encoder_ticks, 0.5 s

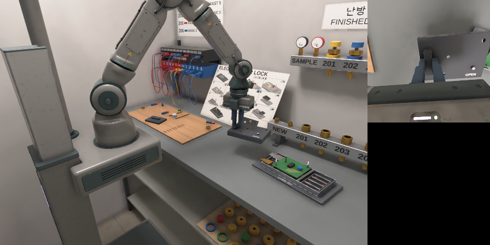R joints 26 31 -3 111 3 38 -44, 477 -224 125, 0 0 -100, 23 -97 0, 14. Torso joints 544. Base. Camera -220 -750 511, 57 72 -40, 77 -64 -5
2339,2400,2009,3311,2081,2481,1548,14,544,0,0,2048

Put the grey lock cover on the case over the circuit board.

2426,2511,1951,3118,2139,2564,1551,8,544,0,0,2048
